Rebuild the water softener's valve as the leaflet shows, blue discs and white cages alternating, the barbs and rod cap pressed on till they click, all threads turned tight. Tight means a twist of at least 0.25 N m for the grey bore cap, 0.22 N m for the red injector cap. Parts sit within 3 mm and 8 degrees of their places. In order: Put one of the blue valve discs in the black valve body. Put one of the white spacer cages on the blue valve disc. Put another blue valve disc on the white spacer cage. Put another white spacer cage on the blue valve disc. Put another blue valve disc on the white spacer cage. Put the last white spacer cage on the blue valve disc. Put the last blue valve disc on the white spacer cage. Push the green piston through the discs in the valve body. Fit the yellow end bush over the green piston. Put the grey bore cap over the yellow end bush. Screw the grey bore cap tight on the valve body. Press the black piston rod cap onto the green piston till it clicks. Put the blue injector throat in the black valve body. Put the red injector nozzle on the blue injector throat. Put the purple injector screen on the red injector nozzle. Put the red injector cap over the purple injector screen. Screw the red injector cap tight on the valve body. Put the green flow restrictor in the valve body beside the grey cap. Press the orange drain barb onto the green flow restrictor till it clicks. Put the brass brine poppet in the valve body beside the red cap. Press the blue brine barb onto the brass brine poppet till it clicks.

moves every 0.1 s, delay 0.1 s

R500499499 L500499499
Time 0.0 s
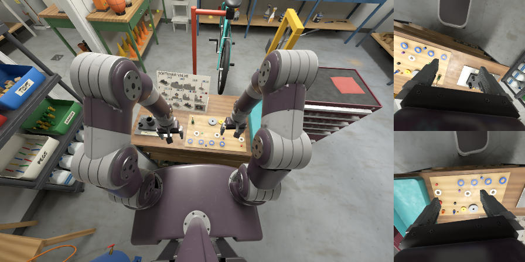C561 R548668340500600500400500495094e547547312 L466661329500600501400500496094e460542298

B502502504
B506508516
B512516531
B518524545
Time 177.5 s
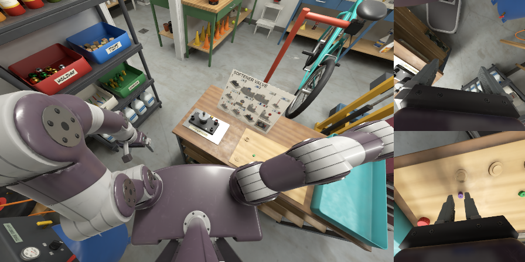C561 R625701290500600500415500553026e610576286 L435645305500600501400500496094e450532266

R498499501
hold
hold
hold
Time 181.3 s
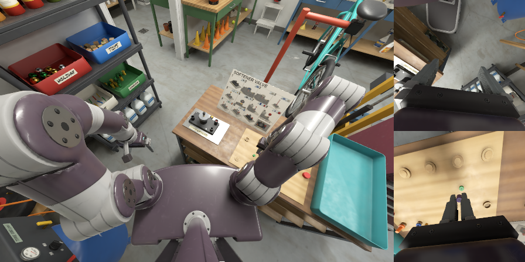C561 R592689321500600500415500553013e587564312 L435645305500600501400500496094e450532265

R457484542
R455487542
R455490543
R455493543
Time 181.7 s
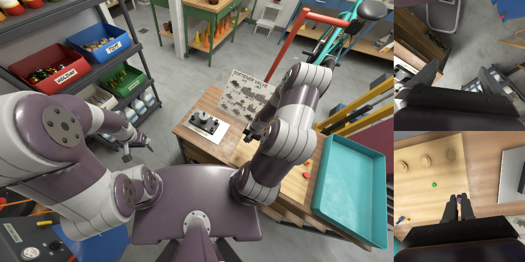C561 R574683339501600500415501553013e568560319 L435645305500600501400500496094e450532265

R454494542
R454494542
R454494543
R455494542
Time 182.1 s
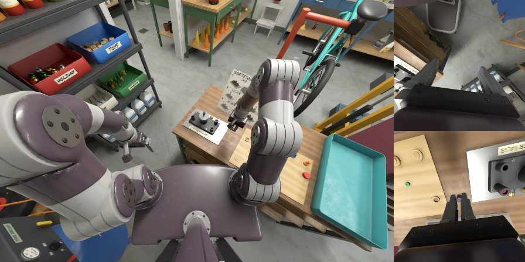C561 R552680359501600500415501553013e550562327 L436645305500600501400500496094e450532265

R457495540
R462496536
R470501527
R479507518
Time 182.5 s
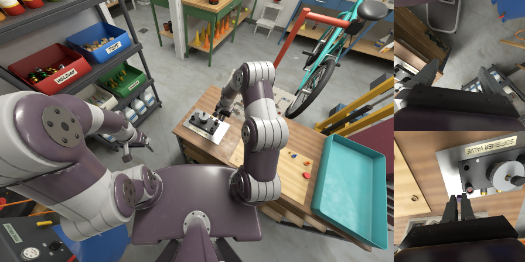C561 R538679373501600500415501553013e541566330 L436645305500600501400500496094e451532265

R489511510
R496512504500500501500
R500508501
hold
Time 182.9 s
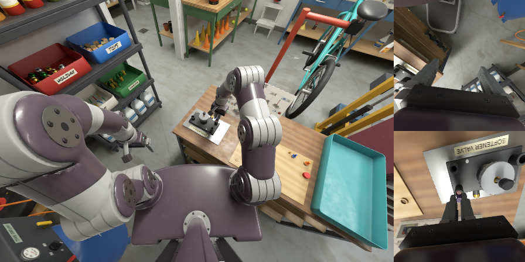C561 R533684377500600499415500553013e538571334 L436645305500600501400500496094e451532265

hold
hold
R500499499
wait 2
R501499498
hold
